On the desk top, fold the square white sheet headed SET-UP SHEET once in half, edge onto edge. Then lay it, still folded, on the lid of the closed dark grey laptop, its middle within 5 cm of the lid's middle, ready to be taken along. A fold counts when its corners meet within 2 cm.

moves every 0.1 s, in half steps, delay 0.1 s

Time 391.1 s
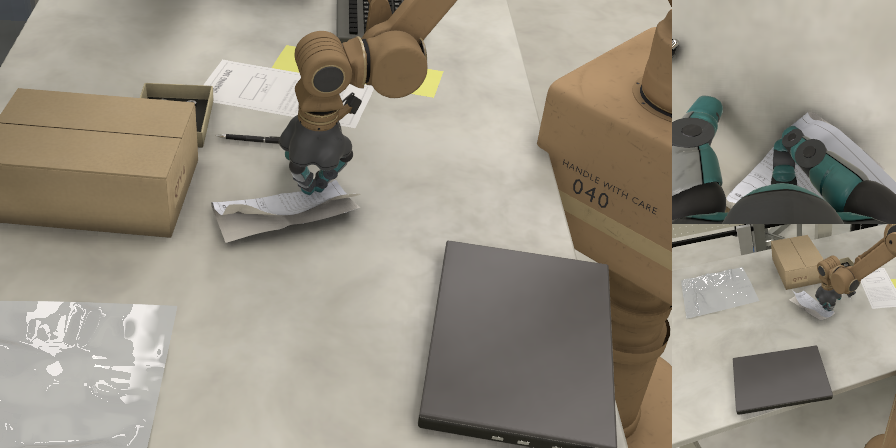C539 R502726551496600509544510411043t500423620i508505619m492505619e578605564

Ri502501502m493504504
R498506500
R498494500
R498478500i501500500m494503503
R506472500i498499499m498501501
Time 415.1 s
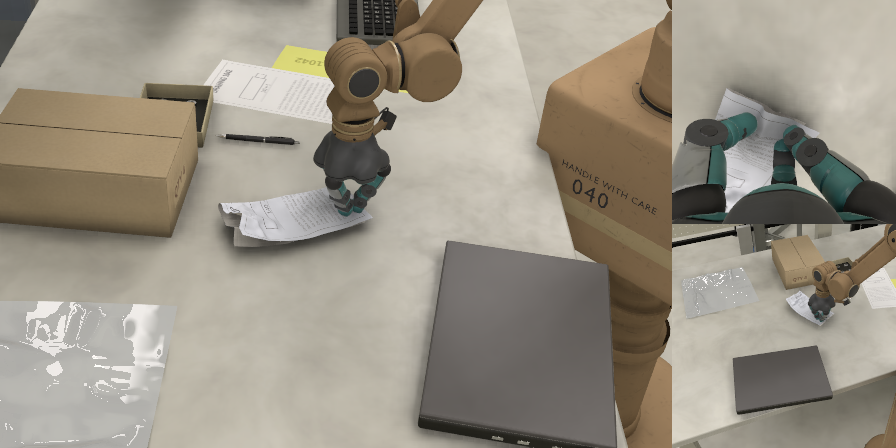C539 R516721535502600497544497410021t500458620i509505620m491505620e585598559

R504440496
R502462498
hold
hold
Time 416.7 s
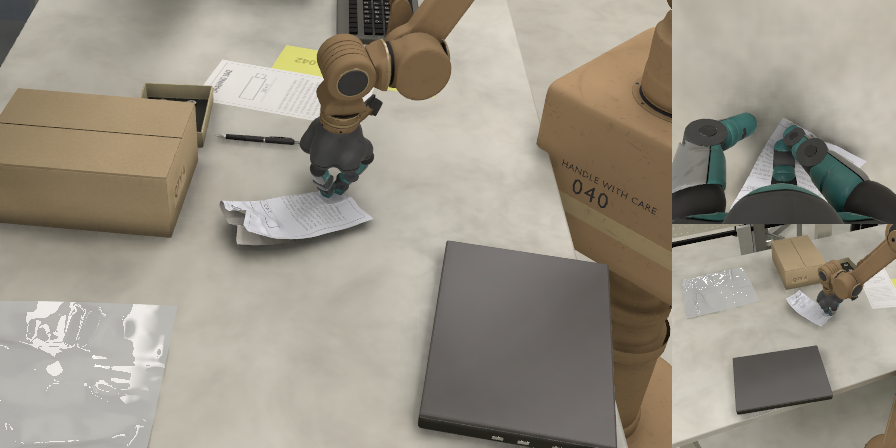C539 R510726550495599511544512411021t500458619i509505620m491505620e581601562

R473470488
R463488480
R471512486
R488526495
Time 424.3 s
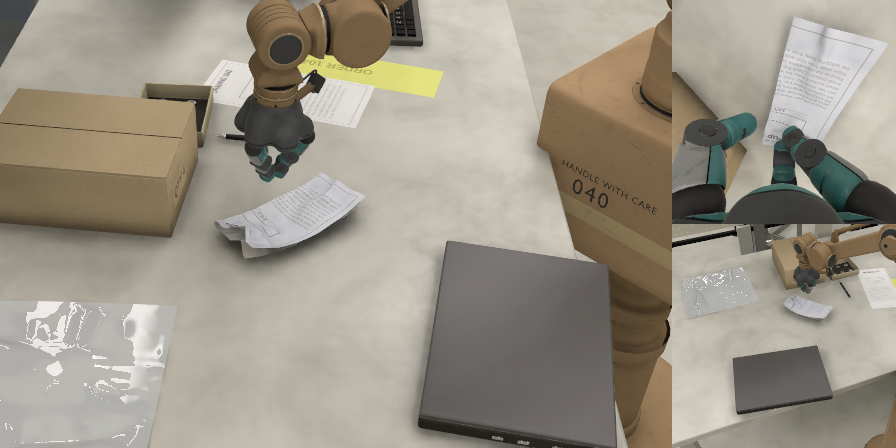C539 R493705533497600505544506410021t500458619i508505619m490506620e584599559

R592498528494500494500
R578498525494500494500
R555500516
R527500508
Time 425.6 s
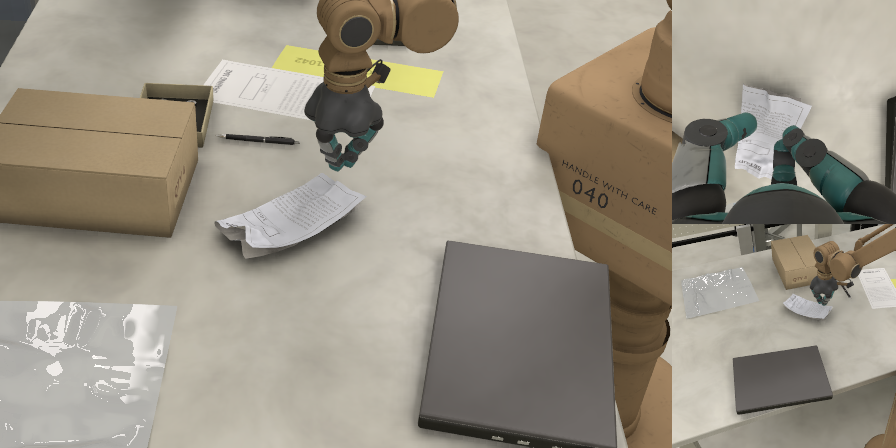C539 R512705539500600500544500410021t500458619i509505619m490506620e592590563

Re516514505
Re518518507
Re520520507
Re520522507
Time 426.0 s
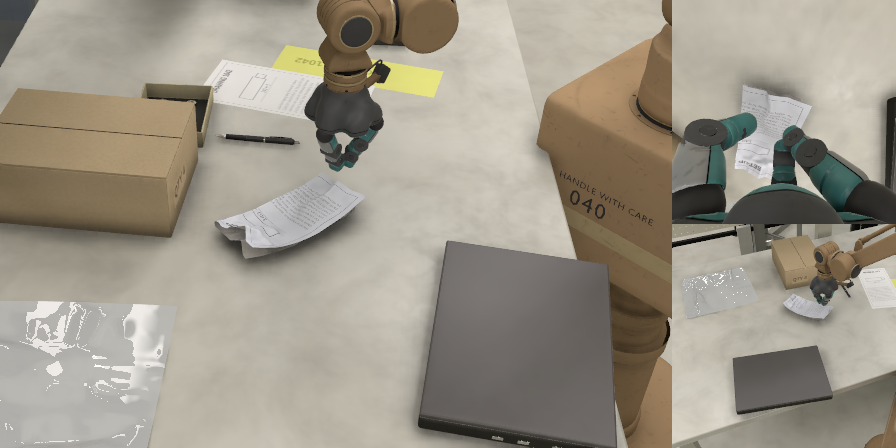C539 R512705539500600500544500410022t500458619i509505619m490506620e595593564

Re522522507
Re520524507
Re520524507
Re520526507
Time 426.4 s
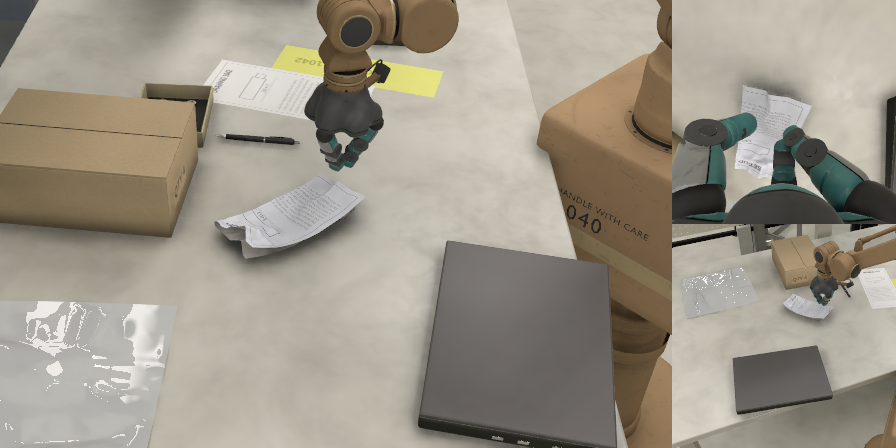C539 R513705539500600500544500410022t500458619i509505620m490506620e600599565

Re520526507
Re520528507
Re520528507
Re518530507
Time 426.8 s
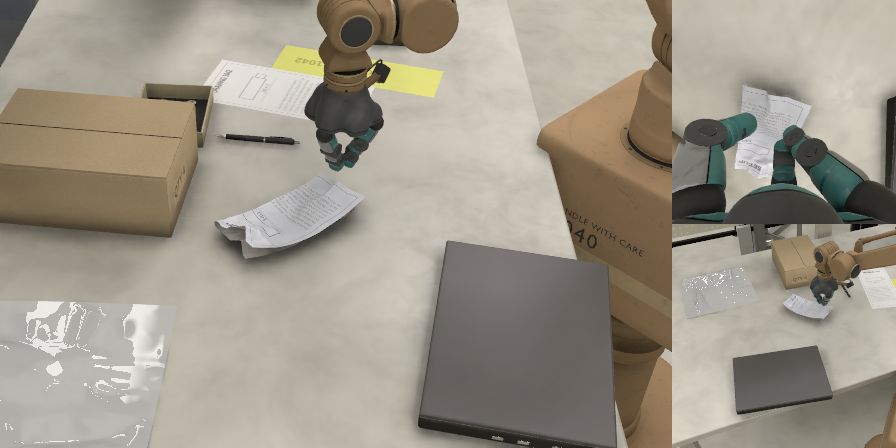C539 R512705539500600500544500410022t500458619i509505620m490506620e603603566

Re518530507
Re514524505
Re508516503
R500502500
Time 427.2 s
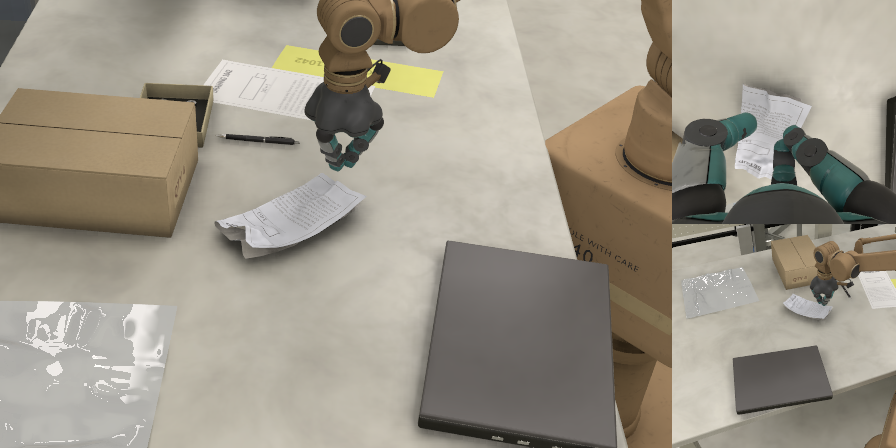C539 R513705539500600500544500410022t500458619i509505620m490506620e606609567

hold
hold
hold
R504500502494508500500
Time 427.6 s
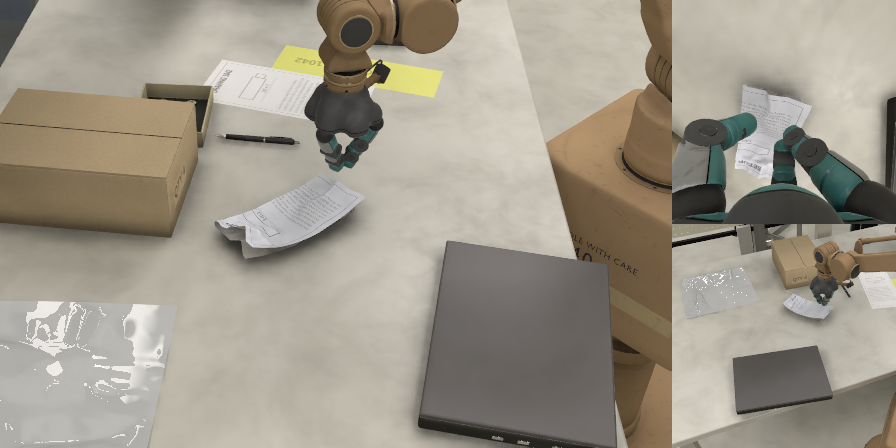C539 R512705539500600500544500410022t500458619i509505620m490506620e607610567

R506500504488516503500
R510498505482524503500
R510498503480528503500
R510498503478528503500
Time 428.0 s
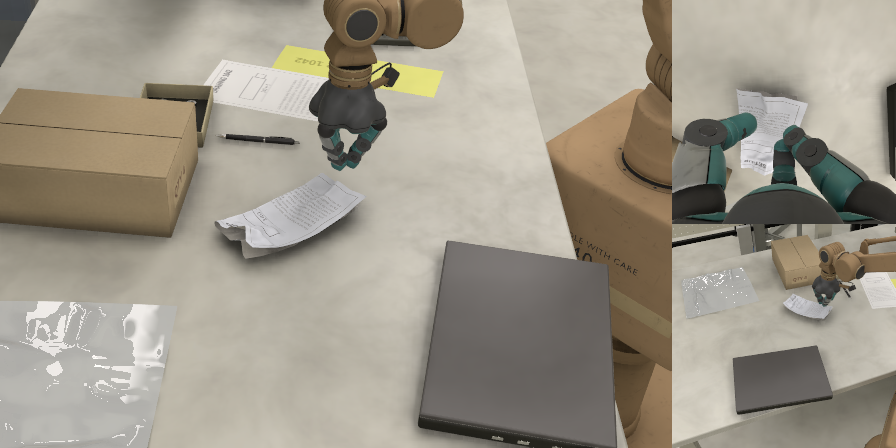C539 R514705539498600491532492406022t500458619i509505620m490506620e609609569

R512500503478528503500
R512500505478530503500
R510500503478530503500
R510500503478528503500
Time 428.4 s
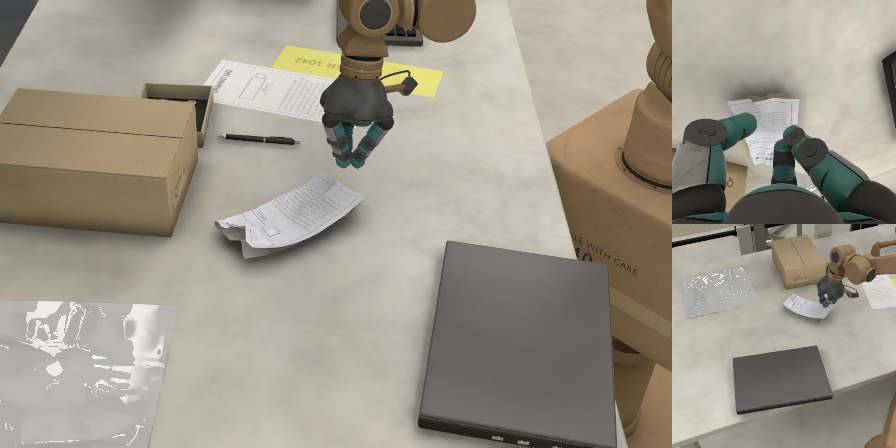C539 R516705540492597477512478403022t500458619i509505620m490506620e613606572

R512498505478528503500
R512498503478528503500
R510498503478528503500
R510500503478530503500
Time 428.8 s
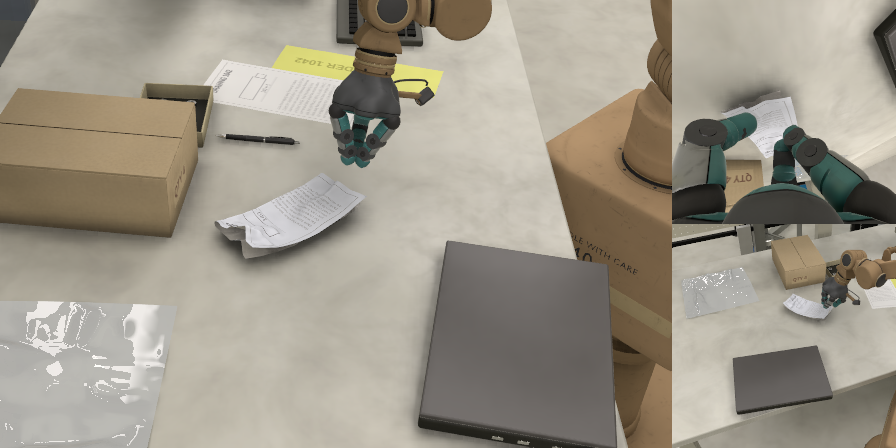C539 R518705540484592465494463407022t500458619i509505620m490506620e617604575

R512500503480530503500
R512500503480528503500
R512500505478528503500
R510500505478528503500
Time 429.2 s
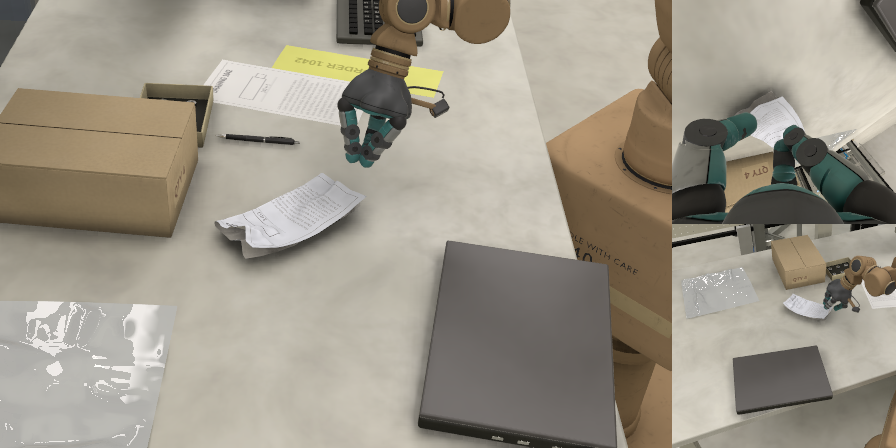C539 R520705541474586456476450417022t500458619i509505620m490506620e621602577

R512498503478530503500
R512498503478530503500
R512500503480528505500
R510500503480528505500
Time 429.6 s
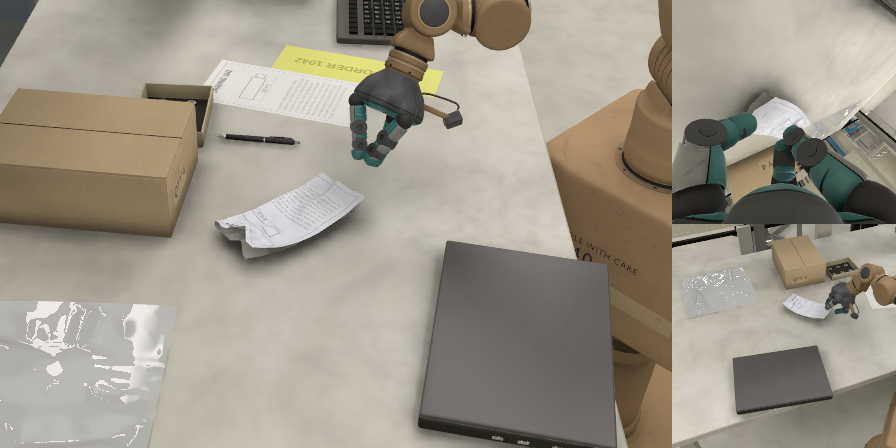C539 R523705542460577450460436434022t500458619i509505620m490506620e626601578

R510502501480528503500
R508514501480530505500
R504526500483530509500
R498536498487528513500
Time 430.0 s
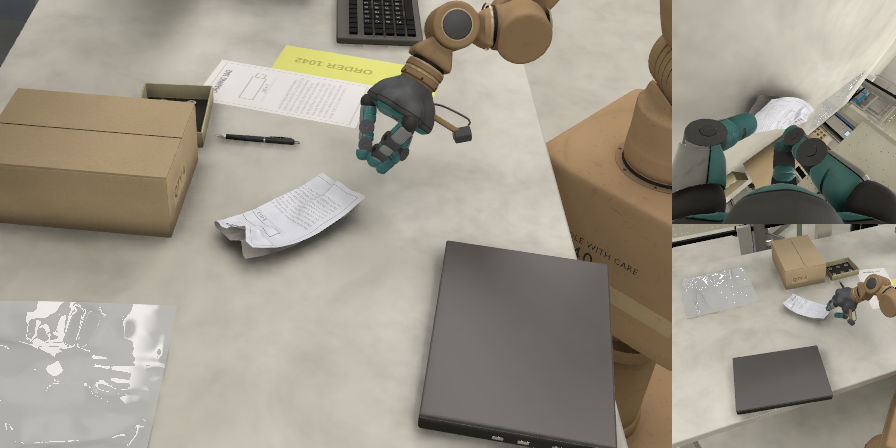C539 R524708542446567449451426454022t500458619i509505620m490506620e625601578

R498538498489524513500
R498532498491520511500
R498524498495514508500
R500512498498508504500
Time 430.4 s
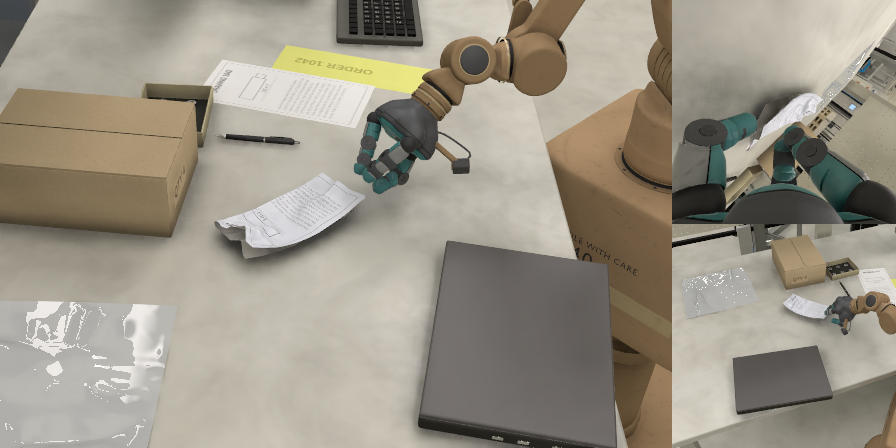C539 R524714542434559454452419466022t500458619i509505620m490506620e616604575

R500504500
hold
hold
R487498483
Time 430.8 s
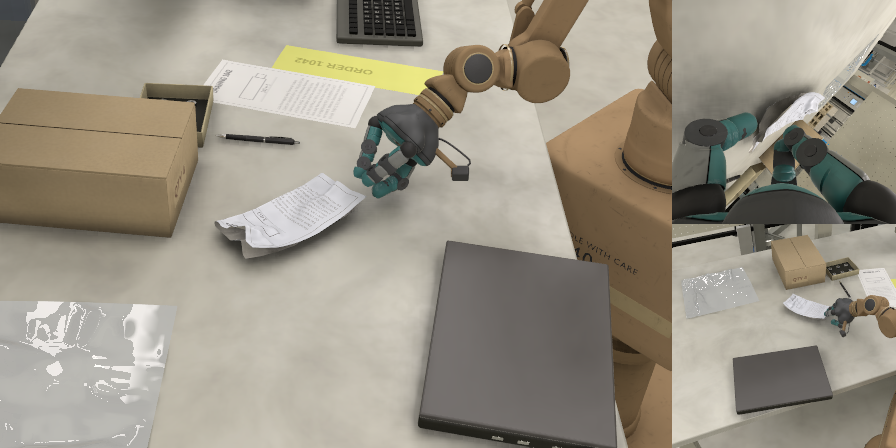C539 R524715542433559455451419467022t500458619i509505620m490506620e615605575

R476498470
R470500466
R470500472
R474500478
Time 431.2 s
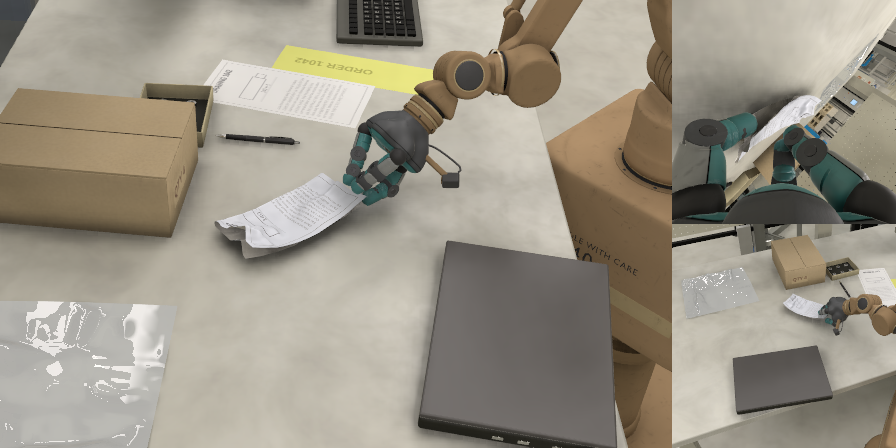C539 R518715536433559455451419467022t500458619i509505620m490506620e613606573

R477502483
R485502491
hold
R502500500
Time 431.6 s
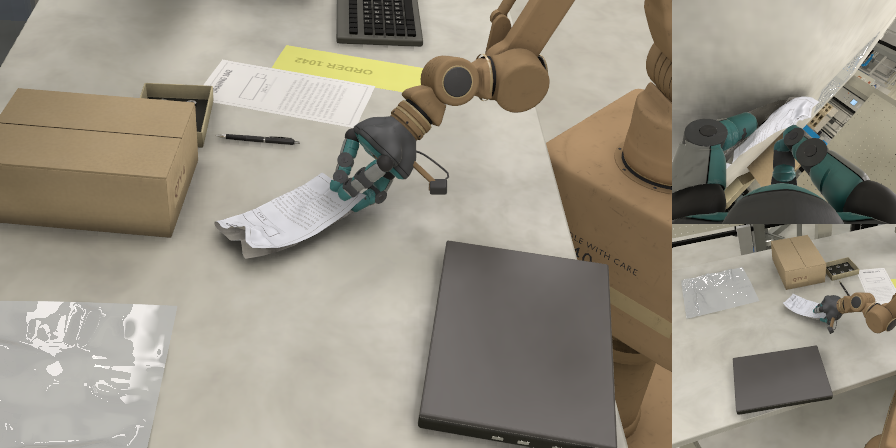C539 R515715533433559455451419467022t500458619i509505620m490506620e611607572

R502500500
hold
R494500498
R486502499
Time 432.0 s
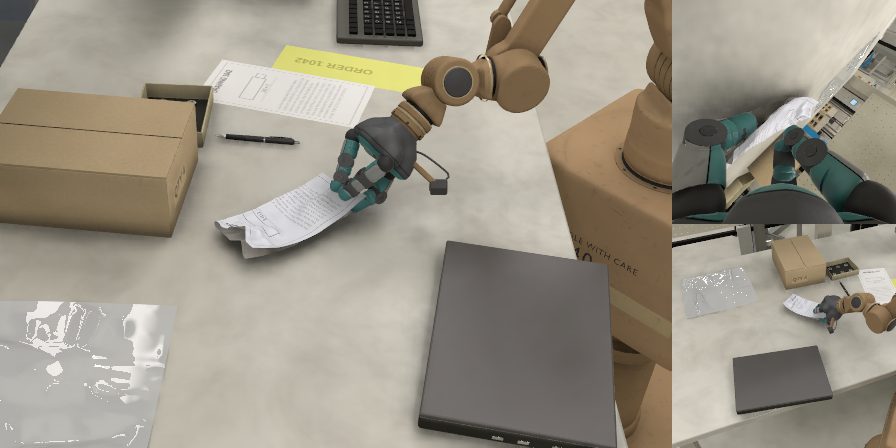C539 R515715533433559455451419467022t500458619i509505620m490506620e610607571

R482506497
R482506497
R488502499
hold
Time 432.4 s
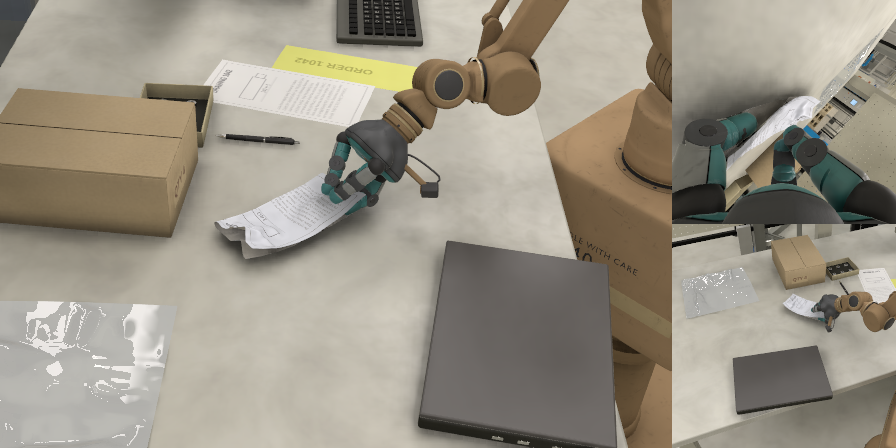C539 R512716532433559455451419467022t500458619i509505620m490506620e608608571

hold
hold
R496500502
R490500507
R489500509
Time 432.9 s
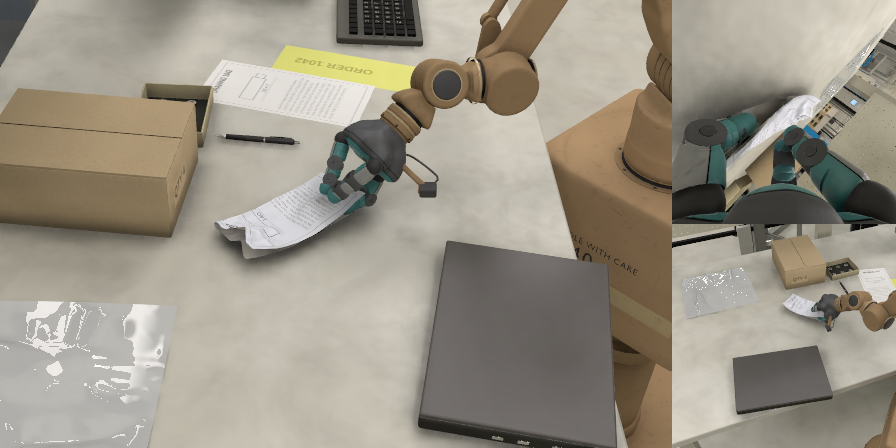C539 R511716533433559455451419467022t500458619i509505620m490506620e607609571

R489498509
hold
hold
hold
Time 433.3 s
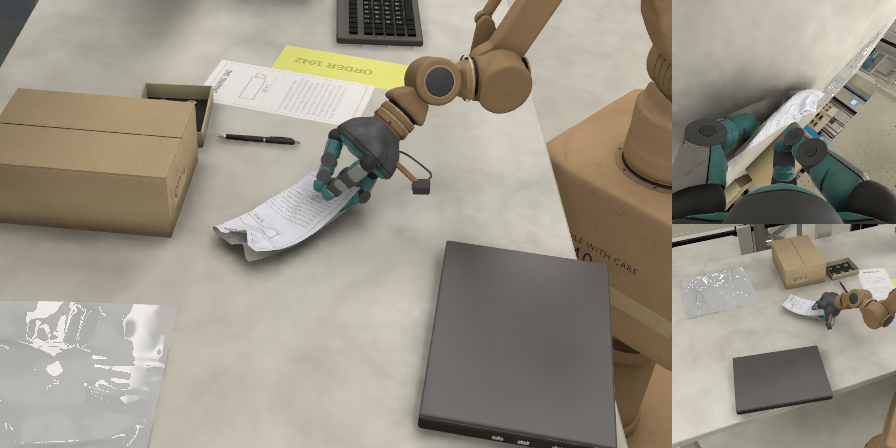C539 R509716534433559455451419467022t500458619i509505620m490506620e607609572

Rt500514501
R500500500t500511503
Rt500512503
Rt500512501
Rt500512500
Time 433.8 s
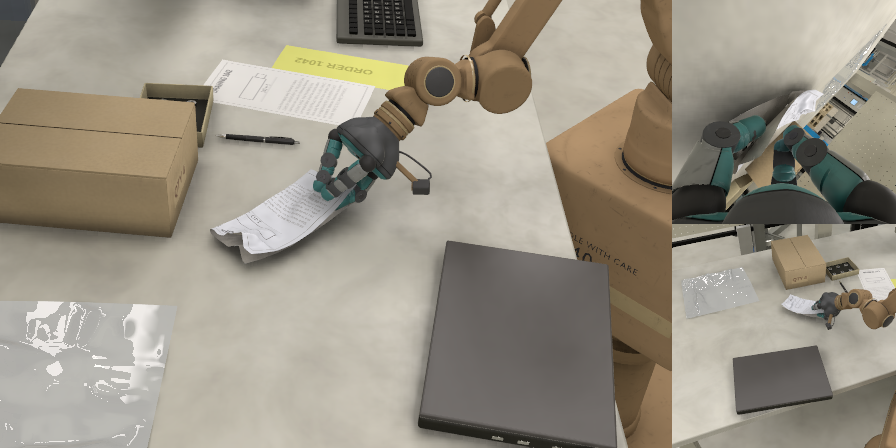C539 R509716534433559455451419467015t500468622i509505620m490506620e607609572

Rt500512499
Rt500512498
Rt500511497
Rt500509497
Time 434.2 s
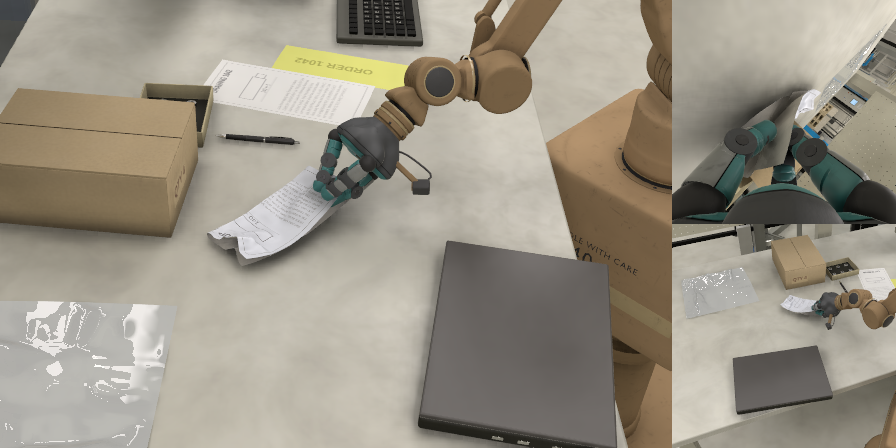C539 R509716534433559455451419467005t500483622i509505620m490506620e607609572

Rt500505498
hold
hold
hold
R498470498502500496500
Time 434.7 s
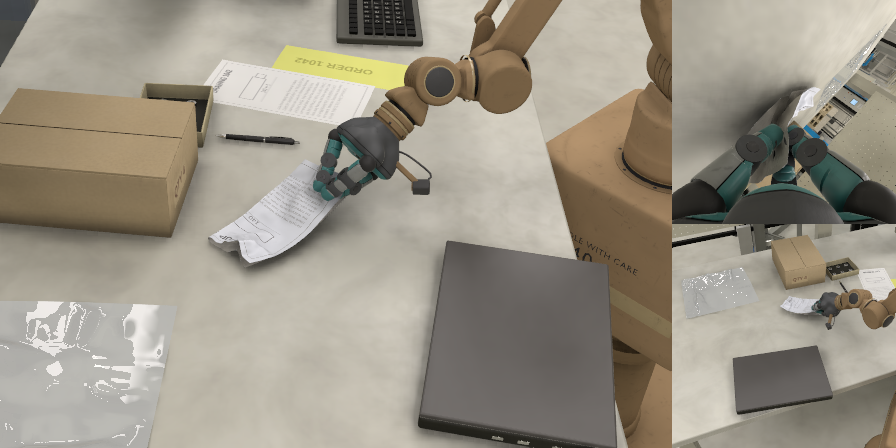C539 R509716534433559455451419467002t500488620i509505620m490506620e607609572

R494440494505500492500
R491420493507500487500
R489416493509500485500
R486414493513502481500
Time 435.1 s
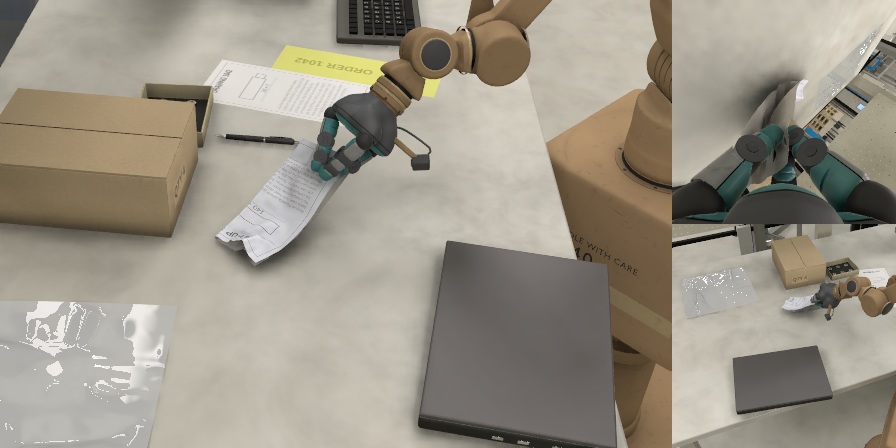C539 R507704533438565457446424463002t500488620i509505620m490506620e616605573

R485418491515504479500
R485428489516504475500
R483438489518504471500
R481444489518506471500
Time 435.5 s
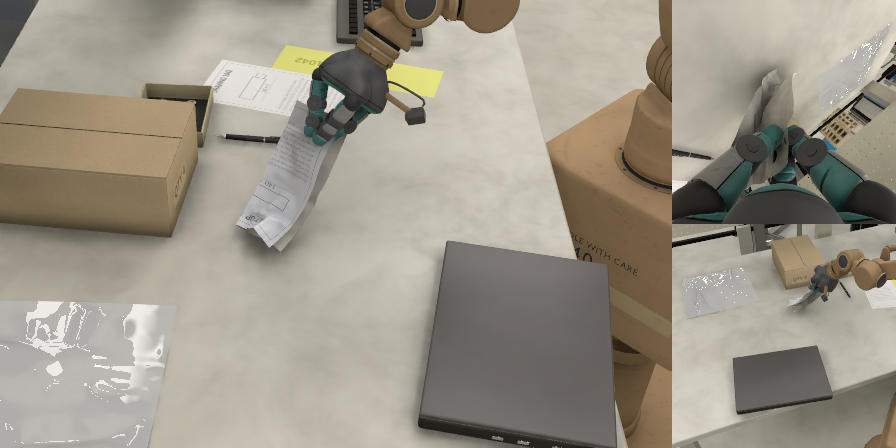C539 R505688531449579467433439457002t500488620i509505620m490506620e625601574

R483444487518506471500
R485444489518506471500
R485446489518506471500
R485452491516506473500
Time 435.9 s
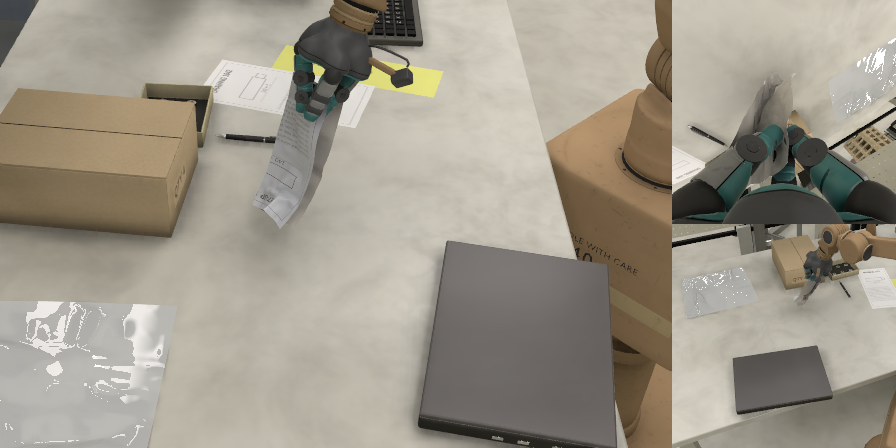C539 R501675529469593482419464453002t500488620i509505620m490506620e619603571

R487458491513504477500
R492476497507502487500
R498492498
hold
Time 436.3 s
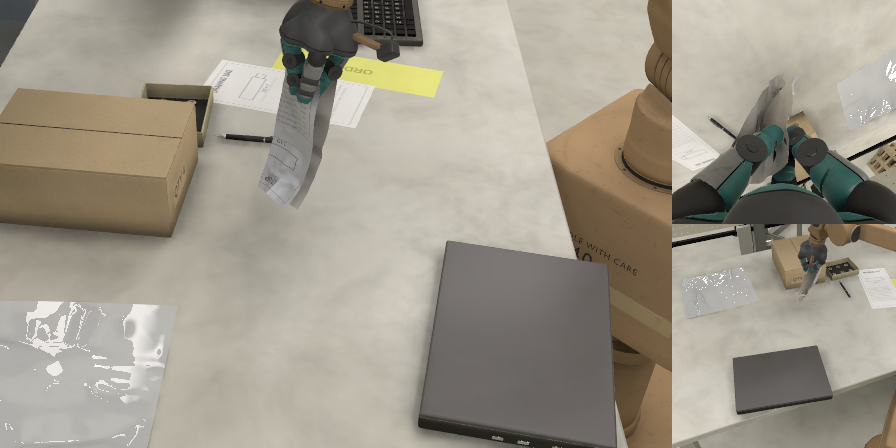C539 R499670528479597488415476453002t500488620i509505620m490506620e614606568

hold
hold
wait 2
R511498487500512496500
R522496472499524490500
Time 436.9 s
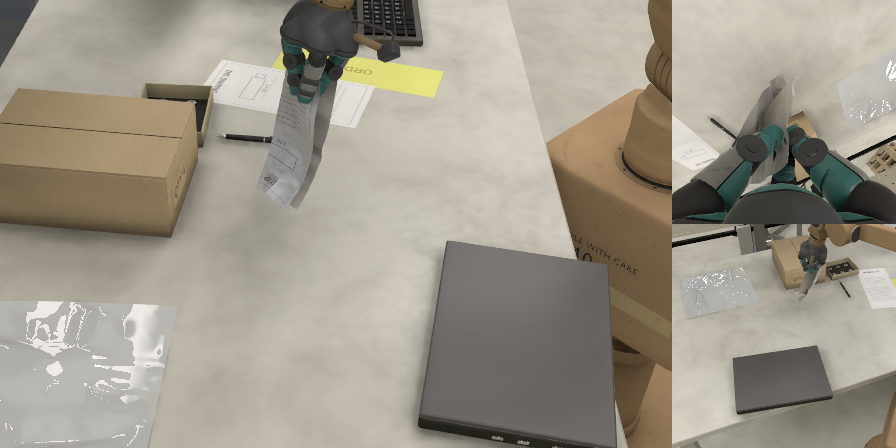C539 R500670528479597488415476454002t500488620i509505620m490506620e614606568

R531494460499532488500
R535494458499534486500
R537494455499536486500
R537494455499538486500
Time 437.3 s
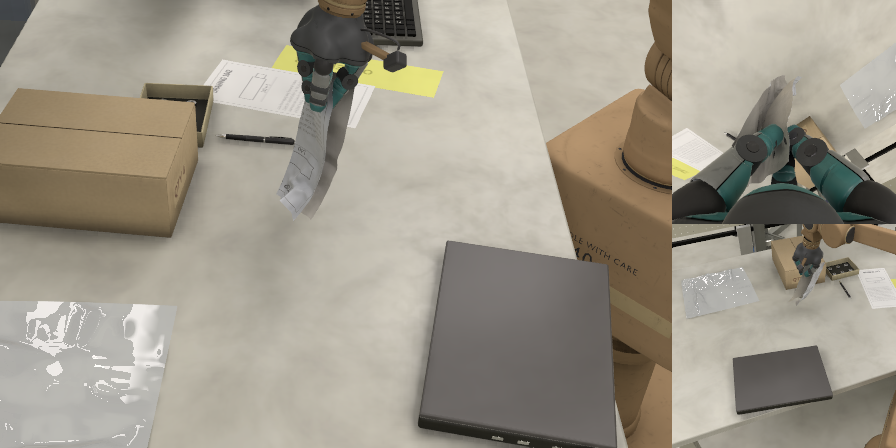C539 R506669520485599492405484474002t500488620i509505620m490506620e615606565

R537494455499538486500
R535494456499536486500
R535494458499536486500
R537494455499538486500
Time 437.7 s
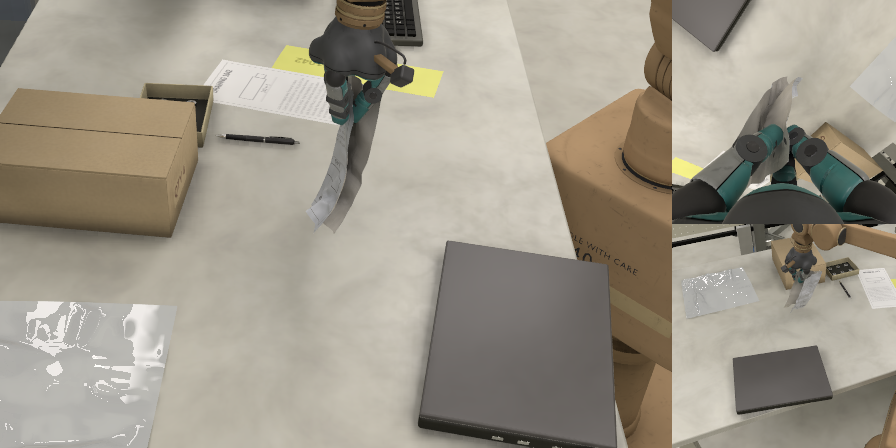C539 R513668511492600494400492498002t500488620i509505620m490506620e615607563

R537494455499538486500
R537494455499536486500
R537494455499536486500
R537494457497536486500
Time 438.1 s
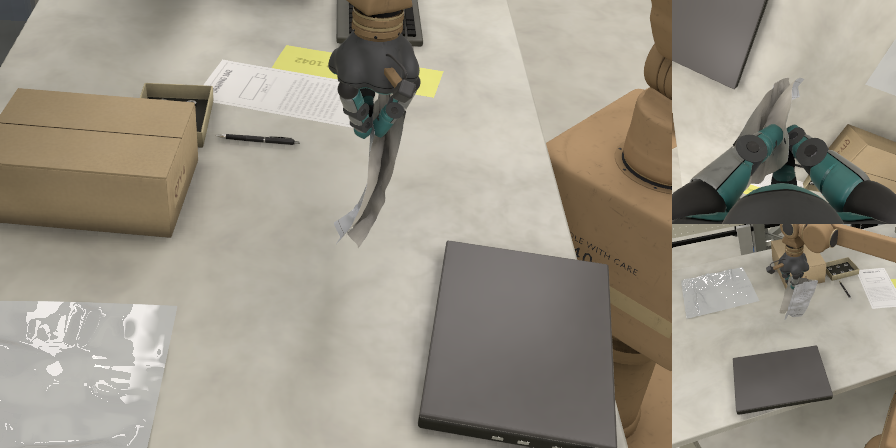C539 R521667502500600495403501524002t500488620i509505620m490506620e615608560

R537494457497538486500
R535496456497538486500
R537496455495538488500
R537498455493536488500
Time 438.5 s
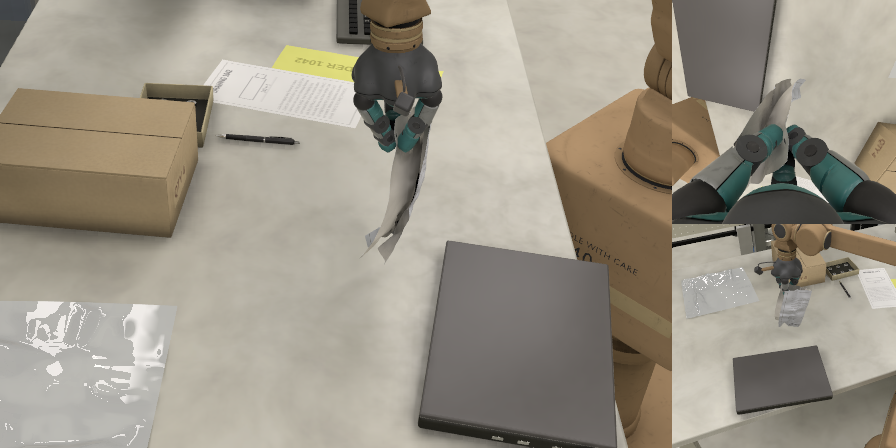C539 R528666493508599493414511549002t500488620i509505620m490506620e615608557

R539498457491536491500
R537500455489538493500
R537500455488538495500
R537500457488538495500
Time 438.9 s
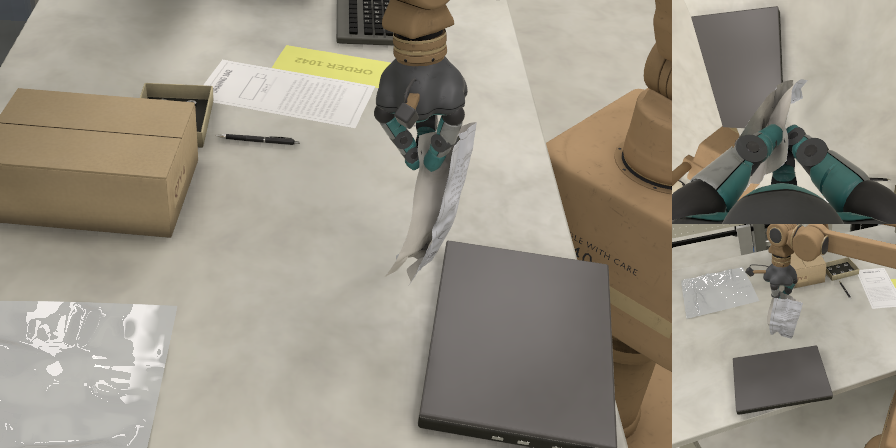C539 R537666482512598483434520572002t500488620i509505620m490506620e619607557

R537500457488538495500
R537500457488538497500
R539500455488536497500
R537500457488536495500
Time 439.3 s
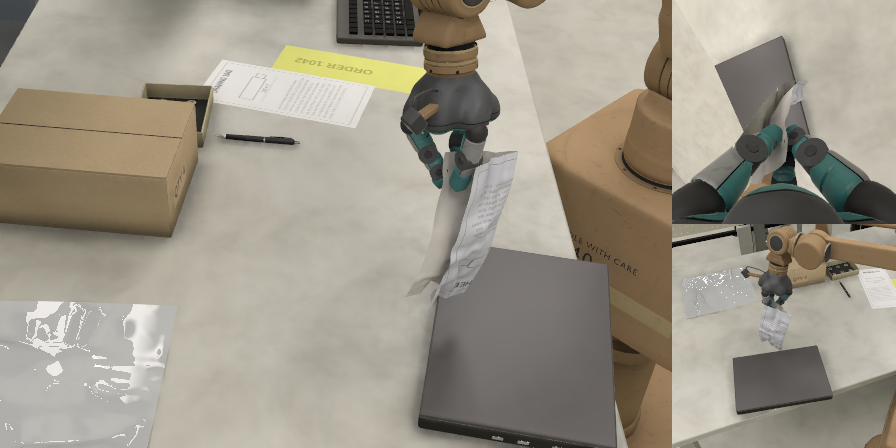C539 R544666475509596474453527584002t500488620i509505620m490506620e623605558

R537502455488538495500
R537502457488538495500
R539500457488538495500
R537500457488538495500
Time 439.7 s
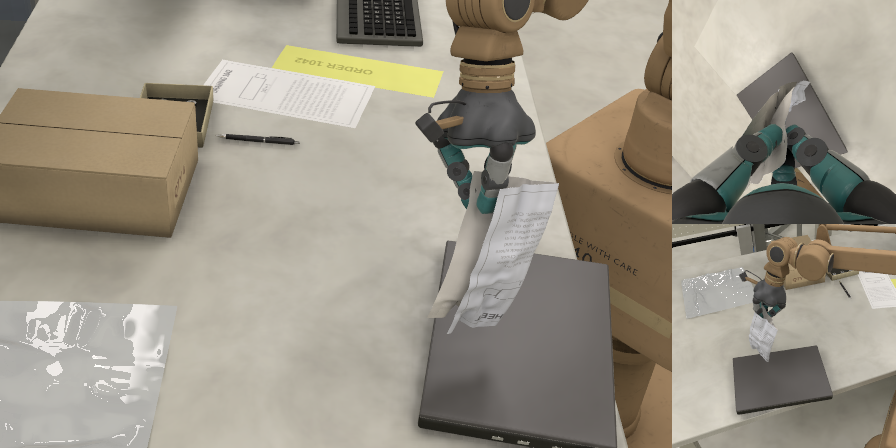C539 R552666465504593464478536591002t500488620i509505620m490506620e628603559

R537500457488536497500
R535500458488534497500
R532500464490530497500
R524500472492524497500
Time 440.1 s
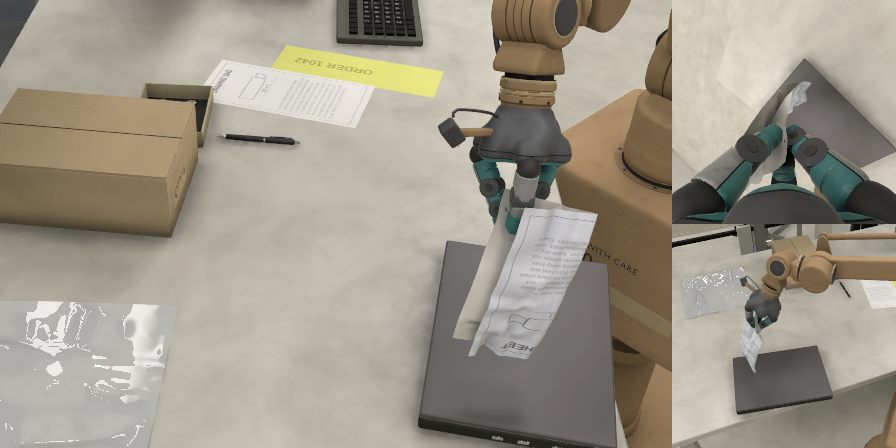C539 R559667456496590456503544590002t500488620i509505620m490506620e633601560

R513500485496514498500
hold
hold
hold
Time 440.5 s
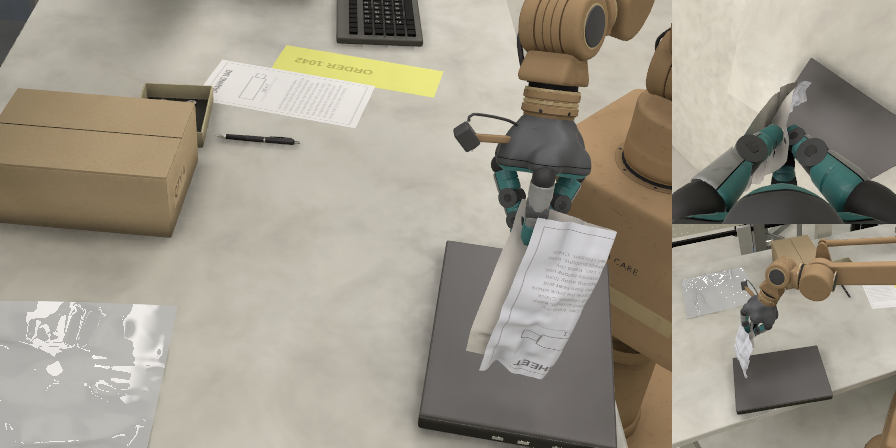C539 R562667453492588454514547587002t500488620i509505620m490506620e634601561

hold
hold
hold
hold
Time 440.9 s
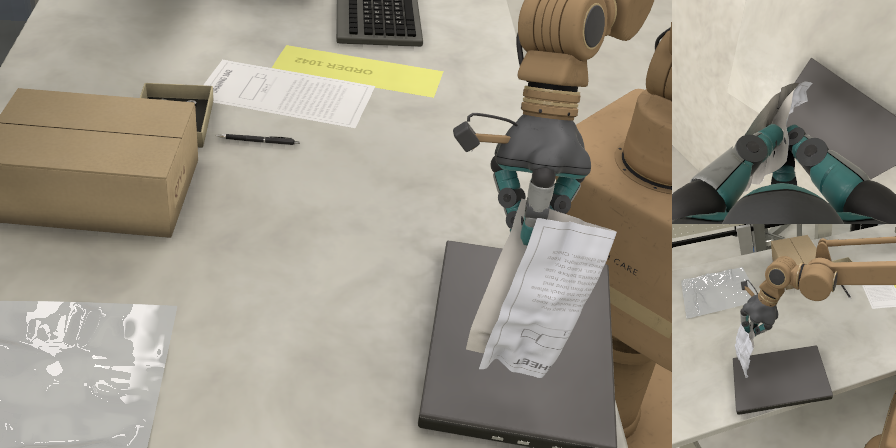C539 R562667453492588454514547587002t500488620i509505620m490506620e634601561

R510522501494500500500
R518546503488500501500
R522558505484500503500
R523558509484500503500
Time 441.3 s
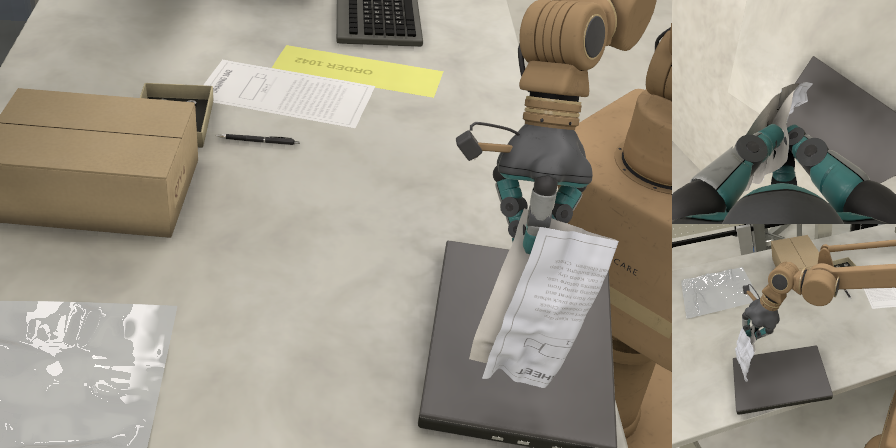C539 R565673453492586449514552585002t500488620i509505620m490506620e636600562

R520552523482500503500
R517542539480500503500
R511532551478500503500
R510530557476500504500
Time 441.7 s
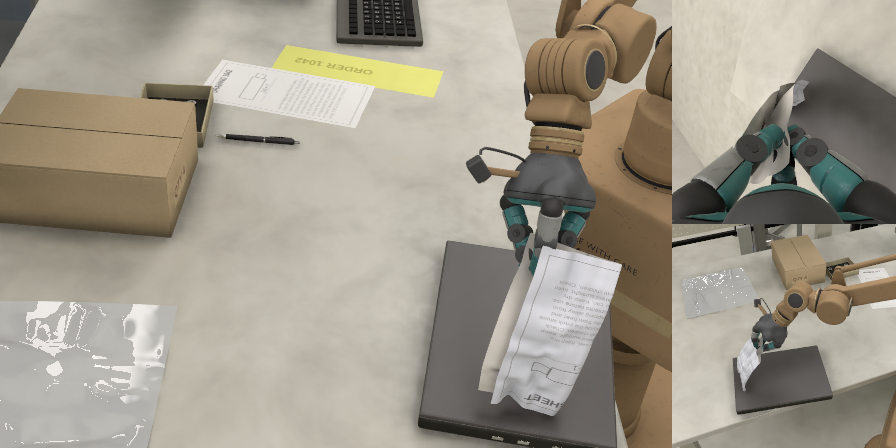C539 R568683458490578438512563577002t500488620i510505620m490506620e639599567

R510530557478500503500
R510532555482500503500
R510534553484500503500
R508536554486498501500
